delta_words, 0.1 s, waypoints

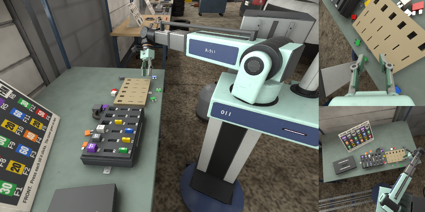R -74 439 869, -4 82 -57, -71 37 60, 40. Base. Camera 537, 0 62 79, 100 0 0

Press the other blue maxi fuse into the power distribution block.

R right 23 down 15 away 97 tipaway 7 ccw 31 tipleft 15 B501500500
